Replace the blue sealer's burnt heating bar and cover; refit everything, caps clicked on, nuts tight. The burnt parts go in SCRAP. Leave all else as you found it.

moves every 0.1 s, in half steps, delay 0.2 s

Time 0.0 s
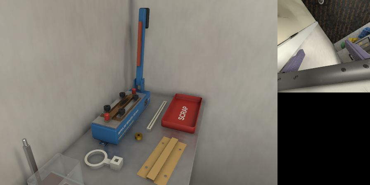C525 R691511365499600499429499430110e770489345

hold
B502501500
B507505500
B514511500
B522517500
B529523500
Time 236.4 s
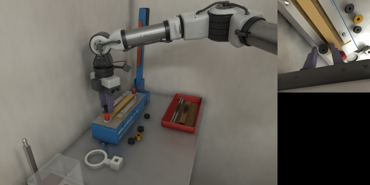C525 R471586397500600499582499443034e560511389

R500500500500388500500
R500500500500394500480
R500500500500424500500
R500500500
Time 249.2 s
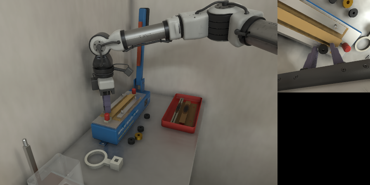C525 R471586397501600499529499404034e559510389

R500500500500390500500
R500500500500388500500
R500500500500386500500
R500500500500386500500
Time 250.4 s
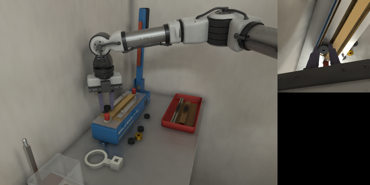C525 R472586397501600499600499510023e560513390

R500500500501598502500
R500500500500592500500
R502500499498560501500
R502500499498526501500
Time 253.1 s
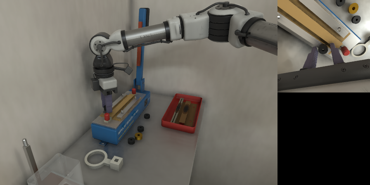C525 R471586397500600499562499422035e560511390

hold
hold
R499500498500500500480
hold
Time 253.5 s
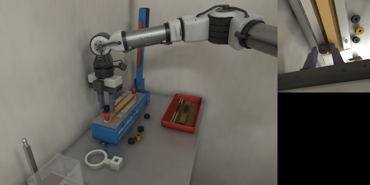C525 R472586397500600499588500453035e560512390

hold
hold
hold
hold
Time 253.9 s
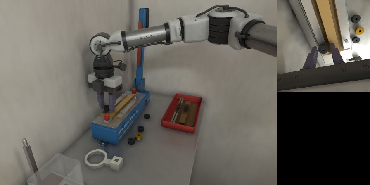C525 R472586397500600499588500453028e560512390

R503500500500506500500
R503500500500530500500
R502500499500558500500
R502500499500574500500
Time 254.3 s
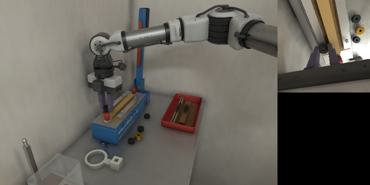C525 R471586397500600499587500451023e560512390

R502500499500574500500
R503500500499552498500
hold
hold
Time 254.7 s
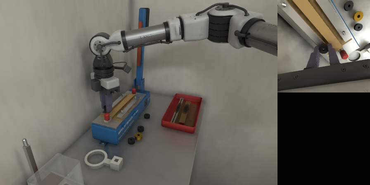C525 R471586397500600499556500417023e560511389

hold
R504500499500504500511
hold
hold
hold
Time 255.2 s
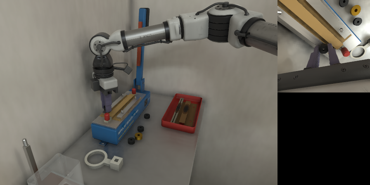C525 R471586397500600499553500415022e560511389

hold
hold
hold
hold
R499480498500498500500
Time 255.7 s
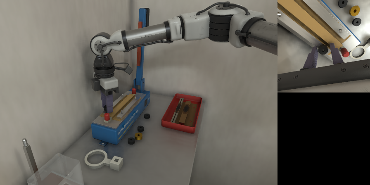C525 R472586397500600499552499414033e560510390

R504462495500494500500
R526458474500482500500
R553472450499470498500
R570488433500460500500
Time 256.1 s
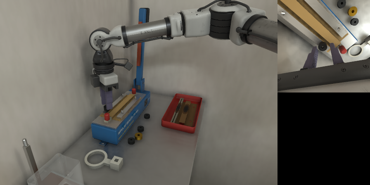C525 R473581395500600499556499417033e562507390

R575506426500456500500
R574528428499456498500
R565548433499456498500e545518512
R545572456499458498500
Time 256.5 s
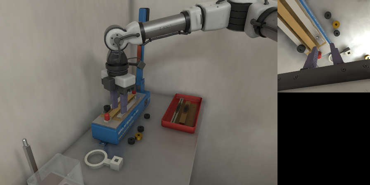C525 R487581381500600499577500437033e575503392

R524584478499462498500
R508576494499474498500
R500556497500484500500
R500528500
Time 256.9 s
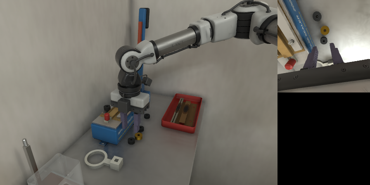C525 R494596375501600499591499458033e578511394

R500510500
hold
hold
R501514502
R500528503
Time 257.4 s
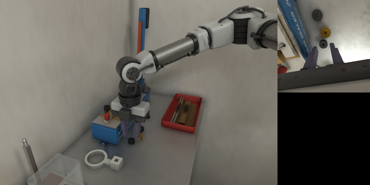C525 R494599375500600499592499461033e577513394

R500534503
R500526503
R500514500
hold
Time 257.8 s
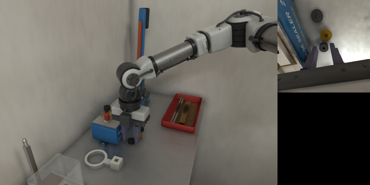C525 R494605375500600499592499461033e576516394

hold
R500500500500500500479
hold
hold
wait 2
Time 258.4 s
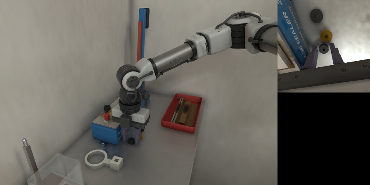C525 R494606375500600499592499461028e576516394

hold
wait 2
R500486500500494500500
R500470500500482500500
R502450499500444500500
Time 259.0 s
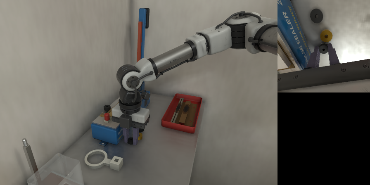C525 R494605375500600499592499462022e576516394

R502438499500406500500
R500432500500382500500
R498432501500378500500
R497434510499376498500
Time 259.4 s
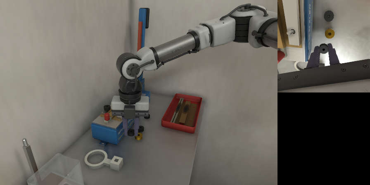C525 R494593375500600499599500516022e579510394

R496438522499376498500e510494500
R491450539500376500500
R488464553500376500500
R487478561500376500500
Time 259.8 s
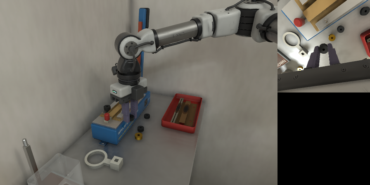C525 R493581379500600499552501585022e580508394

R485486565500376500500
R486492567500376500500
R483492566500376500500
R486494567500376500500
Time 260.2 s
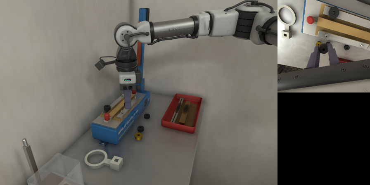C525 R490577392500600499469501595022e579511394

R485494568501376502500
R486494567501376502500
R485492565500376500500
R485492565500376500500
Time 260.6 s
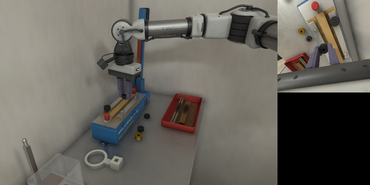C525 R487576406500600499408500539022e576514394

R483496566501376502500
R486504567501376502500
R487514561503378500500
R491528543502398499500
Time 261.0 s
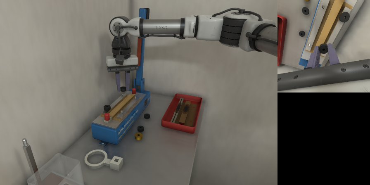C525 R484576419500600498410499456022e570516393

R495536523502424499500
R497526510500458500500
hold
R500500500
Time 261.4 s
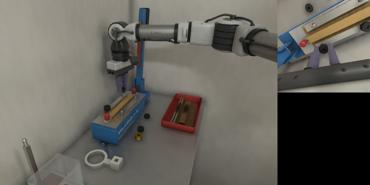C525 R483582425501600499447499415022e566520392

hold
hold
R500504500
R499508498
R499512498
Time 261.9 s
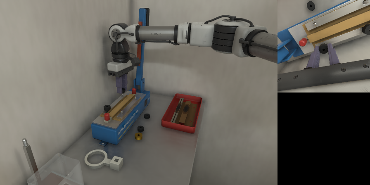C525 R483582425500600499447499415022e567520393

R499514498
R502512499500498500500
hold
hold
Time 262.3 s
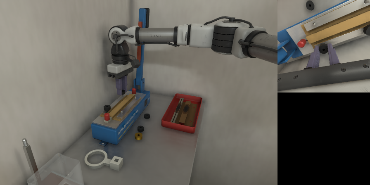C525 R483584425500600499447499415022e567521393

hold
R500506500
R500510500500508500500
R500508500500546500500
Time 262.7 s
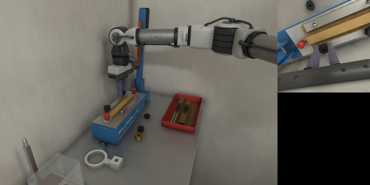C525 R483585425500600499448499415022e567521393

R500504500500590500500
R500504500500614500500
R500504500500620500500
R500504500500622500500
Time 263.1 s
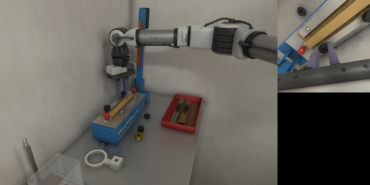C525 R483585425500600499413499450022e567521393

R499504498500622500500
R499504498500620500500
R497504500500614500512
R497504500500580500500
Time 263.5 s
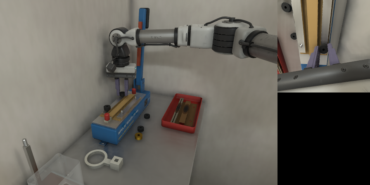C525 R483585425500600499405500531022e567521393

hold
R497502500500470500500
R497502500500416500500
R500498500500388500500
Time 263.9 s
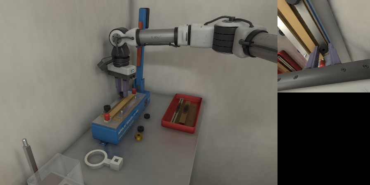C525 R483586425500600499417501555034e566520392

R503498500500382500500
R503498500500382500500
R500500500500382500500
R500500500500382500500
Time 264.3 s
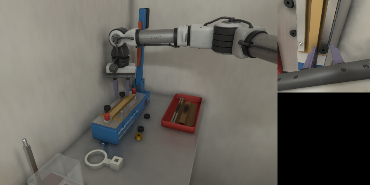C525 R483586425500600499402500479034e567521393

R500500500500388500480
R500500500500420500500
R500500500500466500500
R500500500500532500500
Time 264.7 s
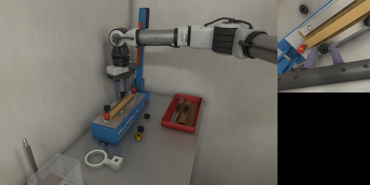C525 R483586425500600499441499419034e567521393

R500500500500584500500
R500500500500612500500e498504501
R500500500500618500500
R500500500500620500500
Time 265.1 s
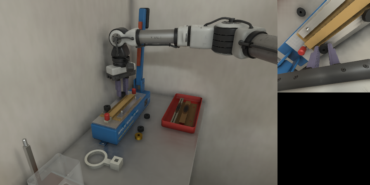C525 R483586425500600499413500452022e567521393

R500500500500620500500
R497500500500618500500
R497500500500612500512
R497500500500578500500
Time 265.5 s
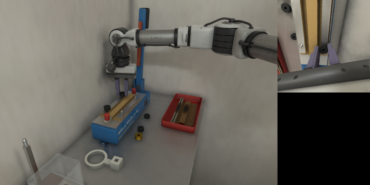C525 R483586425500600499405501532022e567521393

hold
R498500501500468500500
R500500500500416500500
R502500499500386500500
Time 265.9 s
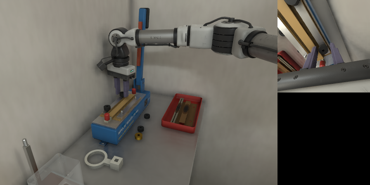C525 R483586425500600499417501555034e566521393

R502500499500382500500
R501502502500382500500
R500500500500382500500
R500500500500380500500
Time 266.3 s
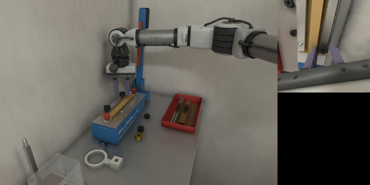C525 R483586425500600499402500479034e567521393

R500500500500388500480
R501502502500422500500
R500500500
R500500500500532500500
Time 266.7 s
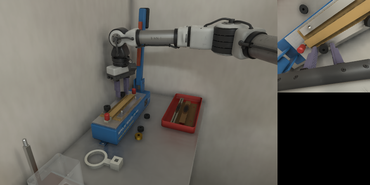C525 R483586425500600499441499419031e567522393

R500500500500584500500
R500500500500612500500
R500500500500618500500
R500500500500620500500
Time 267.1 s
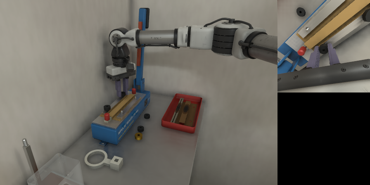C525 R483586425500600499413499451022e567521393

R499500498500620500500
R499500498500618500500
R497500500500612500512
R497500500500578500500
